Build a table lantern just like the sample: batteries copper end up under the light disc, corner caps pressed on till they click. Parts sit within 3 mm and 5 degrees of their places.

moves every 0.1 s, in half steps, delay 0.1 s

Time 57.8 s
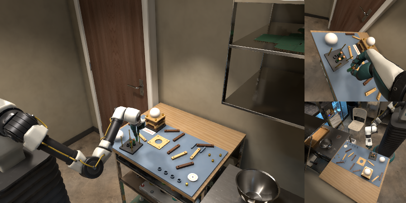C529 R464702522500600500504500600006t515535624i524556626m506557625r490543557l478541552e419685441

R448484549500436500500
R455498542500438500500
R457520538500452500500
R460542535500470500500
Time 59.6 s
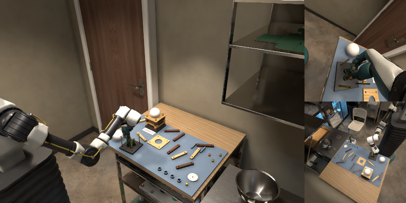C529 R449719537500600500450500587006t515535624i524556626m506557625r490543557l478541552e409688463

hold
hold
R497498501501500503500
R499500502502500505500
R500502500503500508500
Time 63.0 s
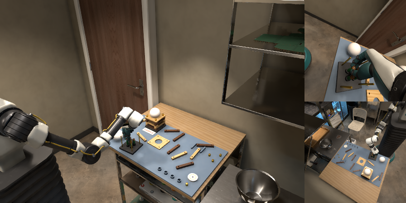C529 R449723537494600498449499586006t515535624i524556626m506556625r490543557l478541552e410686465

R497506501
R498506499
R498506499
R496506498
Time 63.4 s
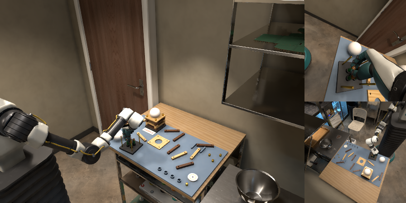C529 R449725537494600498449499586006t515535624i524556626m506556625r490543557l478541552e410686465

hold
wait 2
Rt501504499i499497499m500499499
Rt500501500i500499500m500499500
R497496501t500498500i500502500m500502500
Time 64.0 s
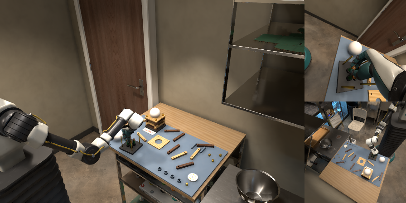C529 R449726537494600498449499586006t515535624i524556626m506556625r490543557l478541552e409687465

Rt500496500i500504500m500505500
Ri500504500
Ri500503500
Ri500504500r500500501l500500501
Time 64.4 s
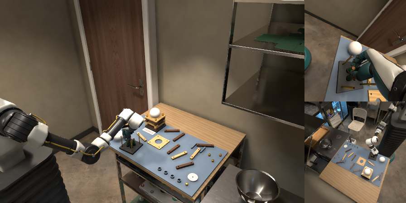C529 R449726537494600498449499586014t515531624i524560626m506561625r490543557l478541552e409687465

Rt500501500r500500503l500499503
R496494498i500501499r499500504
Rr500498505l500500503
R498480499r500499503l500500503
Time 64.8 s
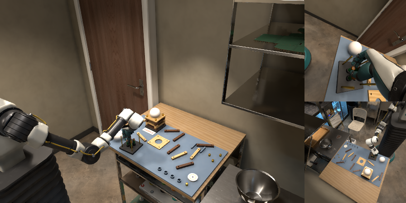C529 R449725537494600498449499586015t515532624i524562626m506561625r490543560l478540555e409687465

R498460499r500500502l500500502
R498434499t500495500i500505500m500505500r500500502l500500502
R496420498500504500500l501500501
R498428499500518500500l501500501
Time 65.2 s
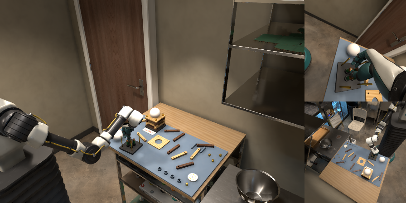C529 R449717537494600498450499586020t515530625i524564625m506564625r490541564l478540558e411685465

R498454499500538500500r500499501
R500480500500556500500m500501500r500499501l500499501
R501490498499564497500r500499501
R501492498499566497500r500500501
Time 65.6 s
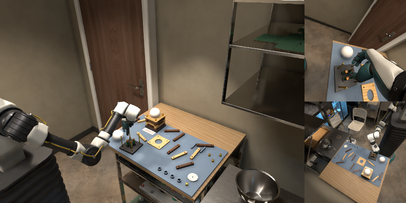C529 R449709537494600499475499597025t515527624i524567625m506567625r490540565l478540559e409689460

R498492499501566498500r500500501l501500501
R497492501501564498500
R500492500499564497500
R500492500499566497500
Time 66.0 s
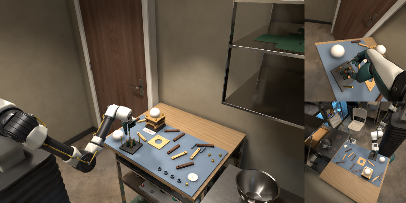C529 R450709537495600501514499599025t515527624i524567625m506567625r490540566l479539559e403693458

R500492500499566497500
R500492500499564497500
R500494500498562499500
R498494499498554499500
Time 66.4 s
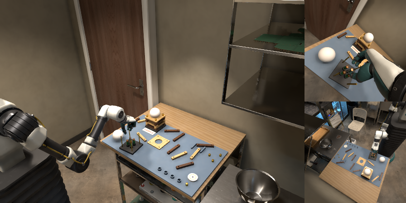C529 R450707537497600503554499584025t515527624i524567625m506567625r490540566l479539560e393697463

R497494501498542499500
R497496501499526497500
hold
R498496499498504499500
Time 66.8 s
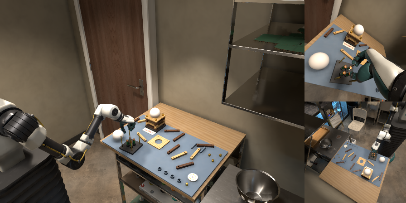C529 R451707538499600503577499563025t515527624i524567625m506567625r490540566l479539560e386698469

hold
hold
hold
B504503500
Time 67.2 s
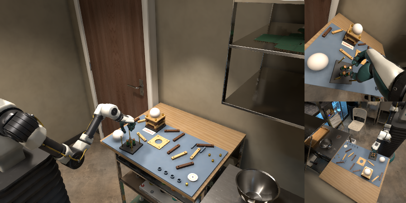C529 R451707538498600502578500563025t515527624i524567625m506567625r490540566l479539560e386697470

B512509500
B520515501
B528521501
B535526501
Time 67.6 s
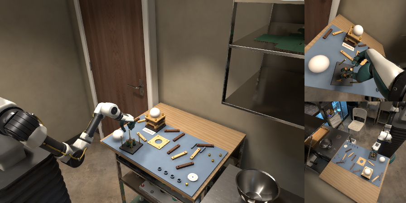C529 R450706544499600503578499563025t515527624i524567625m506567625r490540566l479539560e385697480

B540530501
B543532502
B545533502
B547534501
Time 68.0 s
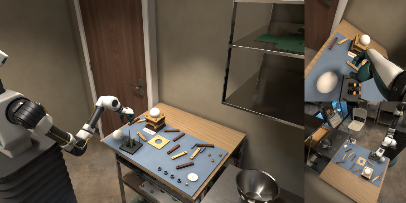C529 R448707564499600502578500563025t515527624i524567625m506567625r490540566l479539560e383697496

B544533501
B542532501
B537528501
B532523501
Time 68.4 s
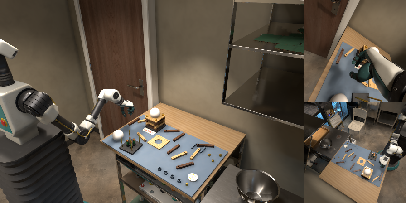C529 R445707588498600502577500563025t515527624i524567625m506567625r490540566l479539560e381697519

B525518501
B517513501
B508506500
hold
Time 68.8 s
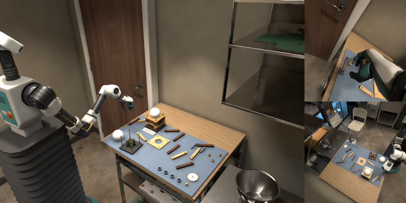C529 R444707603499600502577500564025t515527624i524567625m506567625r490540566l479539560e380698533

hold
hold
hold
hold
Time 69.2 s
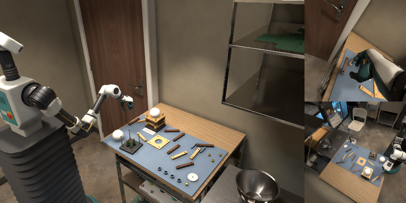C529 R444707601498600503577500564025t515527624i524567625m506567625r490540566l479539560e380697533

hold
hold
hold
R499496497500510500500
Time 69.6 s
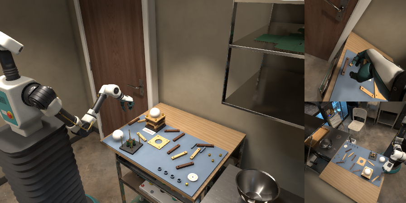C529 R444707602498600502577500564025t515527624i524567625m506567625r490540566l479539560e380697534

R498498499500522500500
R497498501500538500500
R497498501498550499500
R500498500498558499500
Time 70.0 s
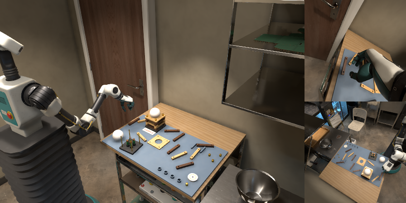C529 R444707602499600503587500549025t515527624i524567625m506567625r490540566l479539560e376696537

R500500500498562499500
R502498501498564499500
R503498499498564499500
R503498499498562499500
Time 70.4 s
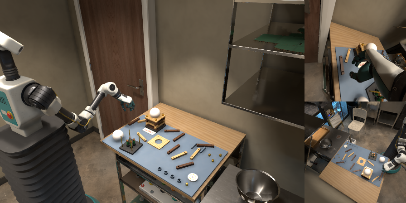C529 R445708602499600502599500515025t515527624i524567625m506567625r490540566l479539560e374694543

R500500500498562499500
R500500500498562499500
R500498500498562499500
R501498498497562501500
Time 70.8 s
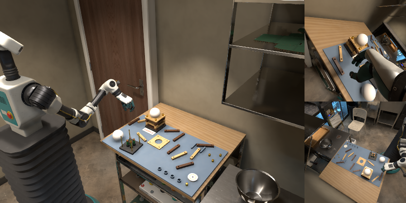C529 R446708602500600501596500473025t515527624i524567625m506567625r490540566l479539560e374689550

R501502498499560502500
R501522498500548500500
R501544498500532500500
R498568499
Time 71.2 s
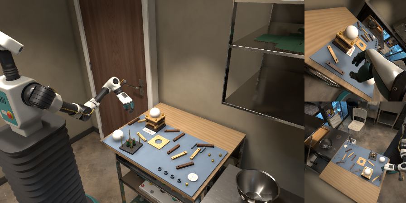C529 R446711602500600500577500436025t515527624i524567625m506567625r490540566l479539560e379682556

R498580499500506500500
R496574498
R496556498
R497530501
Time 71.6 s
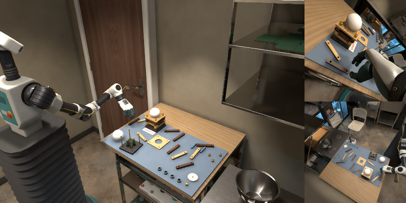C529 R446725602500600500574500433025t515527624i524567625m506567625r490540566l479539560e379683555

hold
R498498499
hold
hold
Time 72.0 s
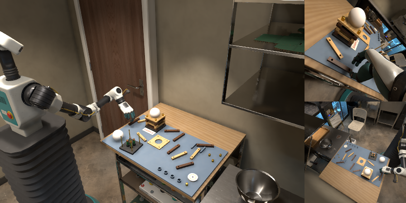C529 R447729602500600500574500433025t515527624i524567625m506567625r490540566l479539560e379683555

R496512498
R496528498500498500500
R496540498
R498538499t500505500i500496500m500495500
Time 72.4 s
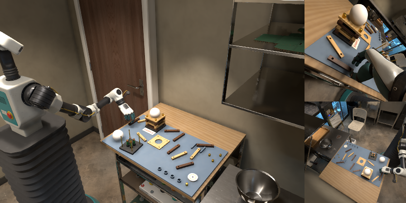C529 R446733602500600500575500433025t515527624i524567625m506567625r490540566l479539560e379684555

R498526499
R498512499501500498500t500505500i500496500
Rt500505500i500495500m500495500
Rt500505500m500495500
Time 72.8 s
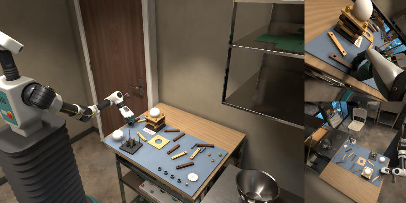C529 R447738602500600500575500434015t515532625i524562625m506562625r490540566l479539560e379684554

Rt500500499i499495500m500499500
Rt500503499i499499500m500499499
Rt500508497i499498499m500497498r500500498l500500499
Rt501513496i499497498m500495498r500500497l500500497
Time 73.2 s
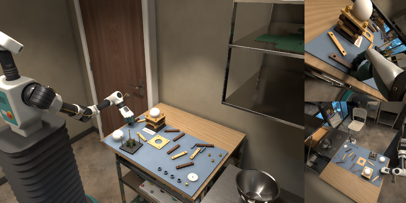C529 R447738602500600500575500434013t515532624i524560626m506560625r490540566l479539559e379684554

R497494501t501512497
R498478499t501510497i499495498r500500497l501500497
R498456499r500500497
R496426498l501501498
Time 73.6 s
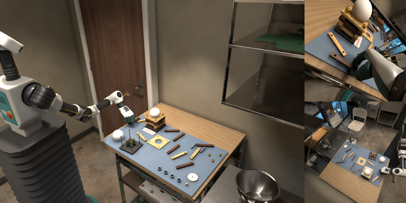C529 R447736602500600500575500434012t515534624i523561625m507561625r490540562l479539556e379684554

R497404497500498500500r500500497l500500498
R501392478500488500500
R503398458498474499500r500500497l500500498
R506414437499462497500
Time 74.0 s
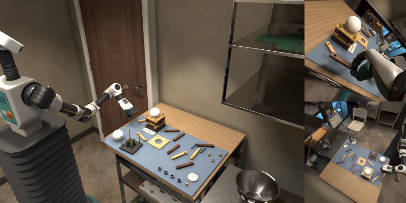C529 R447716598501600500580500440012t515534624i523561625m507561625r490540559l479540554e378686552

R506430433499456497500
R504450441501462498500r499501498l500501498
R503464458501472498500
R501480478499486497500
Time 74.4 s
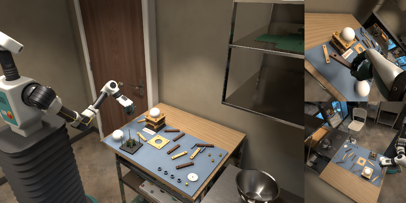C529 R448706588502600501592499460012t515534624i523561625m507561625r490541557l479541552e377692544

Rt500509498r500502499l500501499
hold
hold
hold
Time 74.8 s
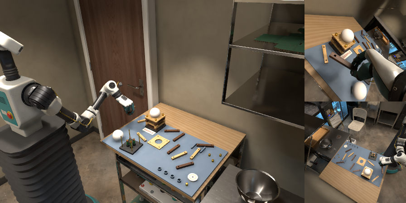C529 R449705586503600501593498464012t515534624i523560625m507560625r490542556l478542551e377694542

hold
B500500499
B498500491
Ri500496499m499495498r500501500 B496500475
B493500458
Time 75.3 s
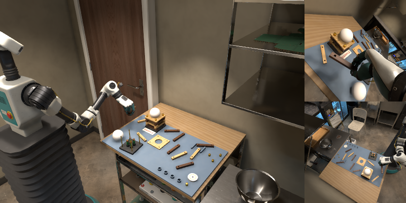C529 R450705584502600500592498462012t515534624i523560625m507560625r490542556l478542551e377694541

B490500444
B488500436
B488500432
B488501434
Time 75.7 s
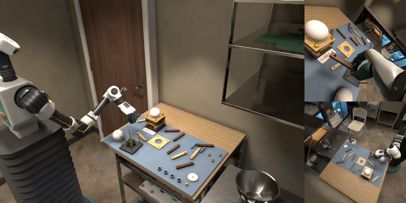C529 R456705556503600500585498447012t515534624i524561625m506561625r490543556l478542550e377694528

B490501441
B492500453
B495500470
hold
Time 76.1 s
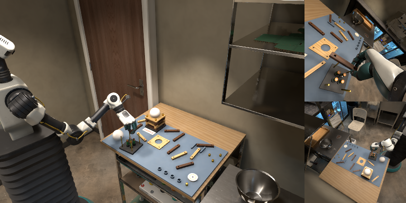C529 R457705531503600500575498434012t515534624i524561625m506561625r490543556l478542550e375694514

hold
hold
hold
hold
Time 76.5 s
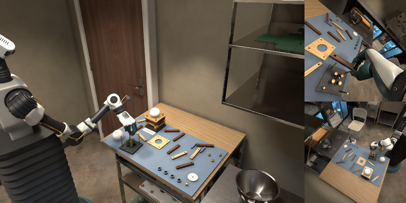C529 R457705529503600500575498434012t515534624i524561625m506561625r490543556l478542550e375694512

hold
R491492481500488500500
R488492464501478498500
R489512467503480499500
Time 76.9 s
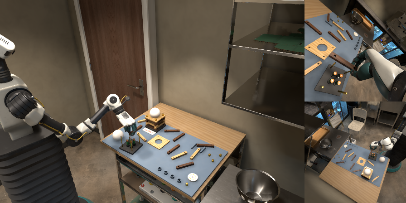C529 R457705527502600500578498437012t515534624i524561625m506561625r490543556l478542550e375694511

R493532482503488499500
R495530496500496500500
hold
R497498501
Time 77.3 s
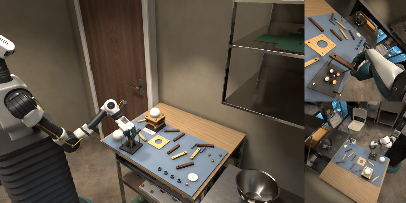C529 R456709524503600501582498443012t515534624i524561625m506561625r490543556l478542550e371699504

hold
hold
hold
R497498501
R497498501499500502500
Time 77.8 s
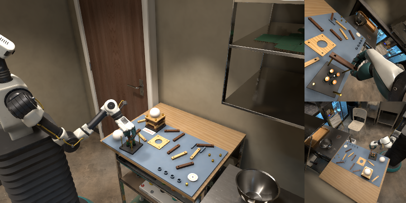C529 R456709524503600501582498443012t515534624i524561625m506561625r490543556l478542550e371699504

R498500504498500505500
R500502504495498507500
R500506504494498508500
R499506502495500507500
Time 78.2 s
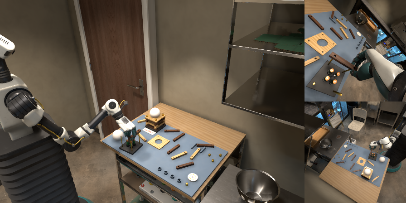C529 R456711524499600498582500443012t515534624i524561625m506561625r490543556l478542550e373698505

R499506502498500505500
R497506501
R497508501
R496508498
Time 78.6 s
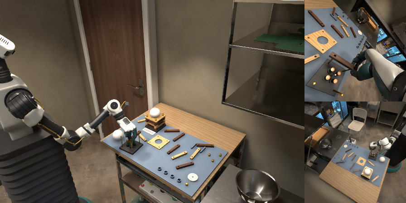C529 R456712524496600497582502443012t515534624i524561625m506561625r490543556l478542550e373697505

R497508501
R497508501
R497510501
R497510501
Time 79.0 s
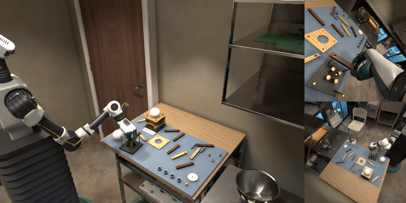C529 R456715524496600497583502444012t515534624i524561625m506561625r490543556l478542550e373698505

R497510501
R497508501
R497508501
R497508501
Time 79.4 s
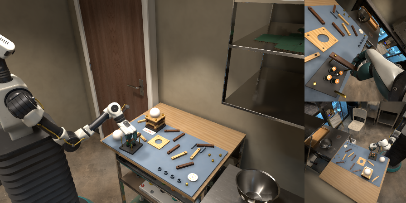C529 R456717524496600497582502443012t515534624i524561625m506561625r490543556l478542550e372698504

R497510501
R498510499
R498510499
R498508499
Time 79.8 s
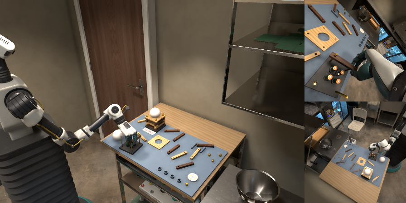C529 R456720524496600497582502443012t515534624i524561625m506561625r490543556l478542550e371699504

R497508501
R497508501
R497510501
R497510501
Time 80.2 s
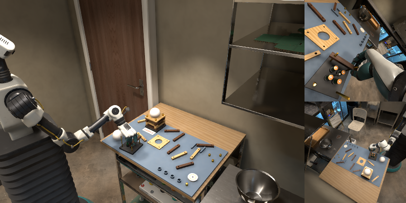C529 R456722524496600497582501443012t515534624i524561625m506561625r490543556l478542550e371699503

R497510501
R497508501
R497508501
R497508501
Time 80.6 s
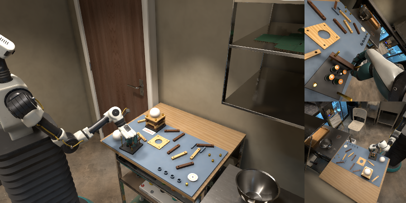C529 R456724524496600497582502443012t515534624i524561625m506561625r490543556l478542550e370699503

R497510501
R498510499
R498510499
R498508499
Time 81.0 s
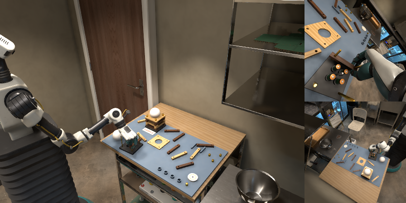C529 R456727524496600497582502443012t515534624i524561625m506561625r490543556l478542550e369700502

R497508501
R497508501
R497510501
R497510501
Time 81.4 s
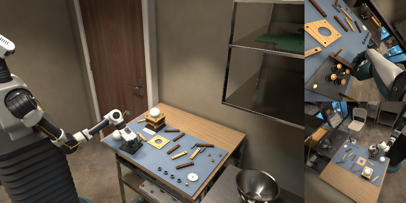C529 R456729524496600497582502443012t515534624i524561625m506561625r490543556l478542550e369700502

R497510501
R497508501
R498508499
R498508499501500498500
